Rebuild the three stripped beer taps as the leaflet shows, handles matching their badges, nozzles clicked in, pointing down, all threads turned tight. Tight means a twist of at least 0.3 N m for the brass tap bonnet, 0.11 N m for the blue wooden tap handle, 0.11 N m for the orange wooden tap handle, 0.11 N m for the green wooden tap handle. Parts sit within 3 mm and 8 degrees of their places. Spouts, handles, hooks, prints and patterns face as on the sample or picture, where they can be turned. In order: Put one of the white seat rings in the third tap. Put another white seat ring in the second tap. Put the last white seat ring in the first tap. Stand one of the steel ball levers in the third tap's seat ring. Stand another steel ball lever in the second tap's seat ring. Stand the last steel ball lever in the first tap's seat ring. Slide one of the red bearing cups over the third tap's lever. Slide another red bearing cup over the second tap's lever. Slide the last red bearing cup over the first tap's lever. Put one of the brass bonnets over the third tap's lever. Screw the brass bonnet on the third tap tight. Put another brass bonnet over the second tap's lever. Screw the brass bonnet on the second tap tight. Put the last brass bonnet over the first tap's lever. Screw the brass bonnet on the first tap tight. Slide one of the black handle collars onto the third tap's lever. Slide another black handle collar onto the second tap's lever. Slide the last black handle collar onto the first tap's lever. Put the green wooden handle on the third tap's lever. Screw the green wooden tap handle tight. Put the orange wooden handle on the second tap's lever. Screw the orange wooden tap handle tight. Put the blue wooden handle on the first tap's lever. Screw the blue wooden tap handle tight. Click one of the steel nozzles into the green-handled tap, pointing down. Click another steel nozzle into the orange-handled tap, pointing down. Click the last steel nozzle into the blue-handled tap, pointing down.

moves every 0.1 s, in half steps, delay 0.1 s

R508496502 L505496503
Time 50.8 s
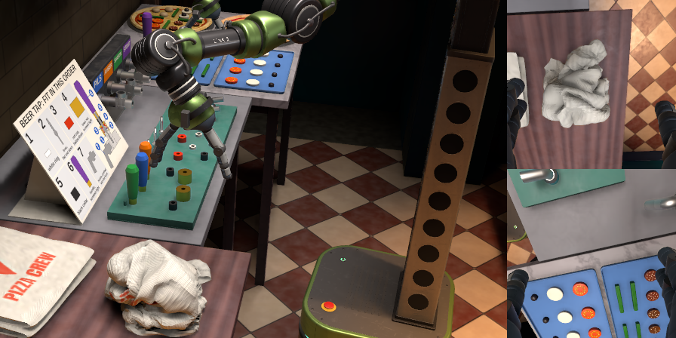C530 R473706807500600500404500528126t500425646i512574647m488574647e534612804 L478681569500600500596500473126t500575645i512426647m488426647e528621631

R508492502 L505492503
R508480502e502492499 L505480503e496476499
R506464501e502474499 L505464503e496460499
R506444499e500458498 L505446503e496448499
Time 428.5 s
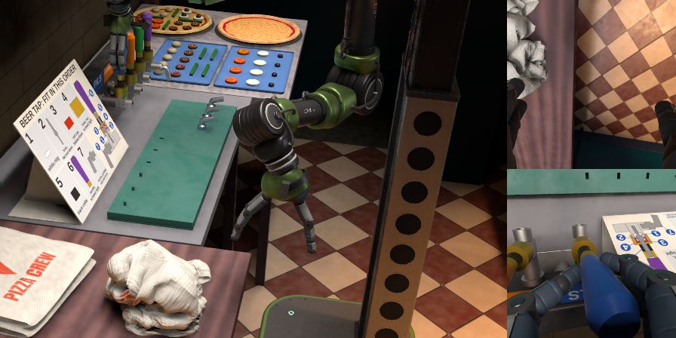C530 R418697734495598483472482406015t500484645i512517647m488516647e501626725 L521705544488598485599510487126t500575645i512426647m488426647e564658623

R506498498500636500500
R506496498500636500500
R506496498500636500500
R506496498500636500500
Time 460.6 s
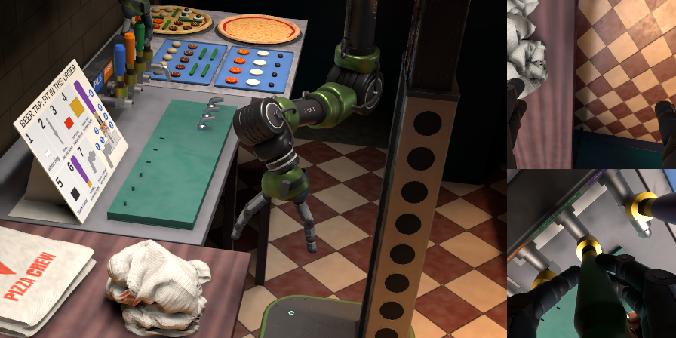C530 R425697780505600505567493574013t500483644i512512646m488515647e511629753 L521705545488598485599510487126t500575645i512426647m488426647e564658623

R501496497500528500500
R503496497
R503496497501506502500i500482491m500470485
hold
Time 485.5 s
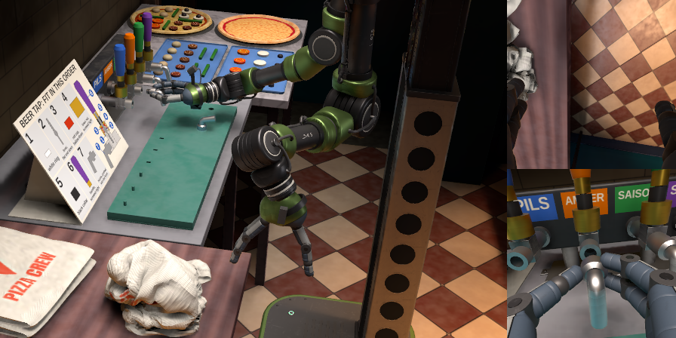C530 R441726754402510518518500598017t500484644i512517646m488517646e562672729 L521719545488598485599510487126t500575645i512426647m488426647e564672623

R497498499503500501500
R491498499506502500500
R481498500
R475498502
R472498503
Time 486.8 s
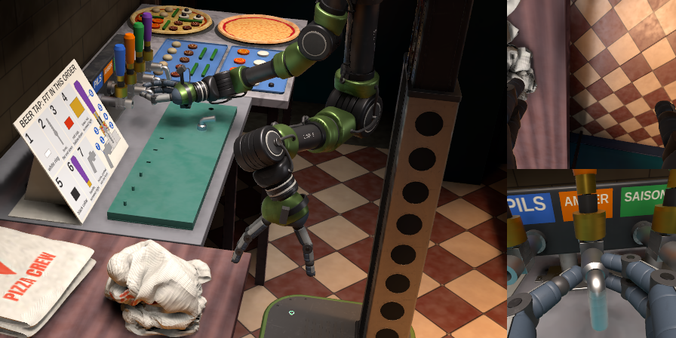C530 R433726754402510520520497598016t500484643i512518645m488518646e553670732 L522719544488598485599510487126t500575645i512426647m488426647e564672622

hold
hold
R477496507
R485496505
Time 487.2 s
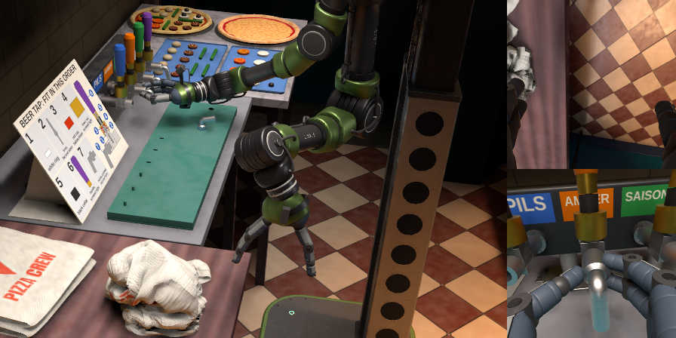C530 R433726754403510520520497598016t500485643i512519645m488518646e553670732 L522719544488598485599510487126t500575645i512426647m488426647e564672622

R493498504
R501498502
R505498503
R506498500
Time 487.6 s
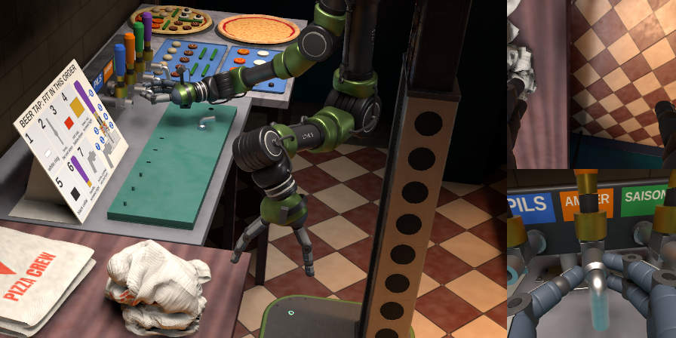C530 R433726754402510520520497598016t500485643i512519645m488518646e555670731 L521719544488598485599510487126t500575645i512426647m488426647e564672622

hold
hold
R504498501
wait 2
Rt500514494i500487496m500487496
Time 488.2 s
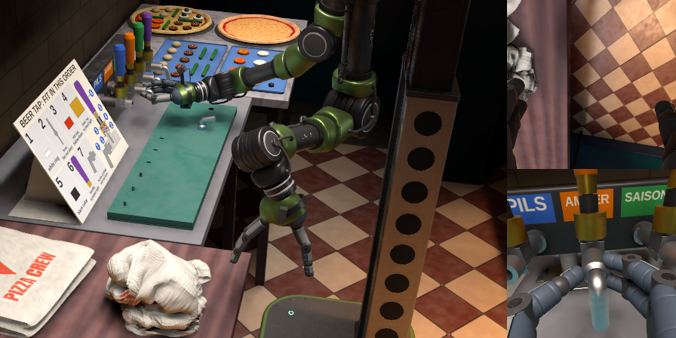C530 R433726754402510519519497598016t500485643i512518646m488518646e555670731 L521719545488598485599510487126t500575645i512426647m488426647e564672623

R506498500t500501500i500499500m500499500
Rt500499500i500501500m500501500
Rt500498500i500503500m500502500
Rt500497499i500504499m500503499
Rm500503499
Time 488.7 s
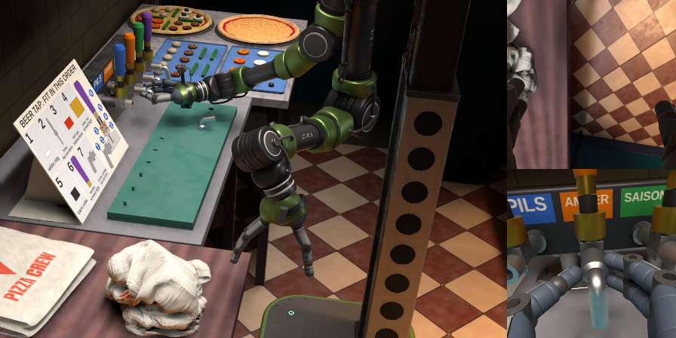C530 R434726754402510519519497598022t500482644i512521646m488521647e556671731 L521719545488598485599510487126t500575645i512426647m488426647e564672623

Rt500498500i500502500
Rt500497500m500502500
Rt500496502i500501501m500502501
Rt500495502i500501501
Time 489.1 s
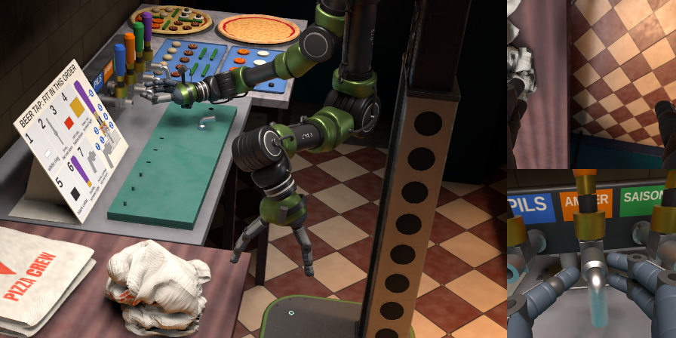C530 R434726754402510520519497598028t500478643i512524646m488524646e556671731 L521719545488598485599510487126t500575645i512426647m488426647e564672622

R510498499
R522498497t500497501i500501500
R544498494501500496500
R568498488499500490500
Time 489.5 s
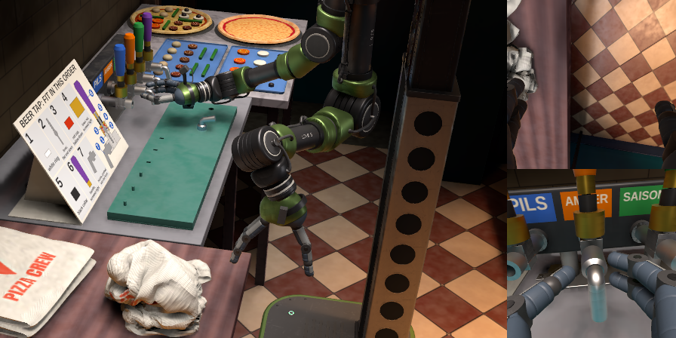C530 R437726754402510519519497598034t500474645i512525646m488525647e559671730 L521719545488598485599510487126t500575645i512426647m488426647e564672622

R579498485497498478500
R578496481494498468500
R566494483493500460500
R554496484492500456500
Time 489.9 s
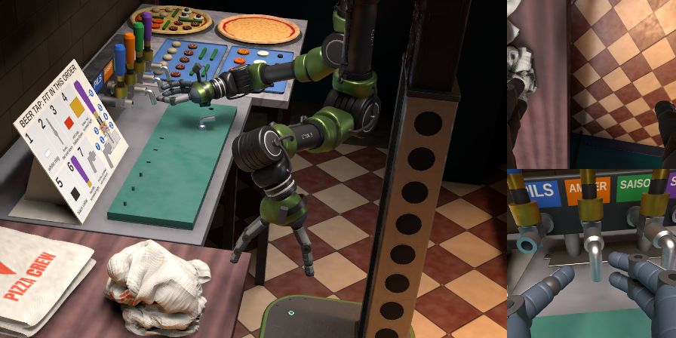C530 R450726751405527518518497598034t500474645i512525646m488525647e574672722 L521719545488598485599510487126t500575645i512426647m488426647e564672623

R546496485491500454500
R540496487491500454500
R537498486491500453500
R535498486491502454500
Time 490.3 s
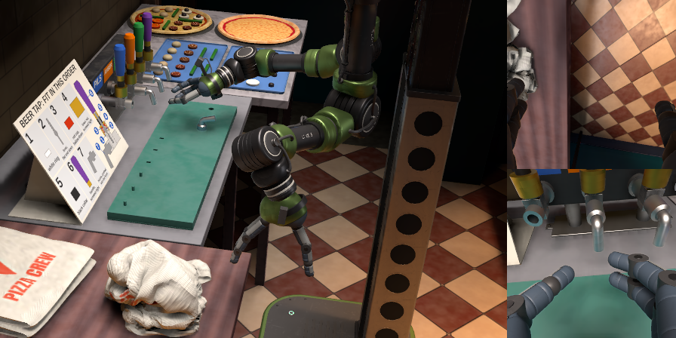C530 R457726748416552516517497599034t500474645i512525646m488525647e581672719 L521719545488598485599510487126t500575645i512426647m488426647e564672622

R534498487491502453500
R532498488491500454500
R528498489491500454500
R527500487491500454500
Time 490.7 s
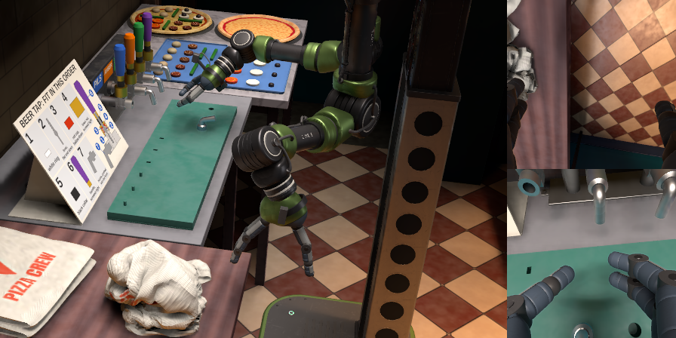C530 R463727746434574513516497599034t500474645i512525646m488525647e580672720 L521719544488598485599510487126t500575645i512426647m488426647e564672622

R525502487491500453500
R525500487491500453500
R523502488491500453500
R523502488491500454500
